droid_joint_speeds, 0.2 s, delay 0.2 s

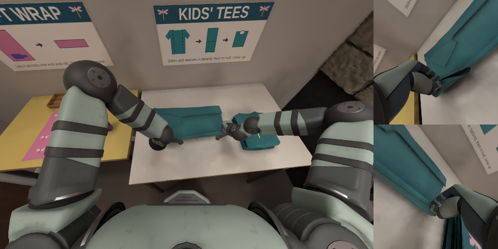R joints 107 42 39 115 28 40 -33, 497 -212 44, 5 1 -100, 100 1 5, 0, tips 12 38 102, 14 47 105, 4 46 104, -11 42 102. L joints 117 1 39 126 59 33 42, 436 118 80, 3 1 -100, -97 -24 -3, 0, tips 11 -36 102, 14 -47 104, 3 -46 104, -10 -43 103. Torso joints 755. Base. Head 0 56. Camera 126 -1 676, 56 0 -83, 0 -100 0

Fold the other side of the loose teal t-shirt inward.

[0.07, -0.07, 0.06, -0.17, 0.11, -0.27, 0.06, 1.00, 0.000, 0.000, 0.000, 0.000, 0.000, 0.000, 0.000, 0.000, 0.000, 0.000, 0.000, 0.000, 0.09, 0.39, -0.03, -0.35, -0.49, -0.24, -1.08, 1.00, 0.000, 0.000, 0.000, 0.000, 0.000, 0.000, 0.000, 0.000, 0.000, 0.000, 0.000, 0.000, -0.002, 0.000, 0.000, 0.00, 0.00, 0.00]
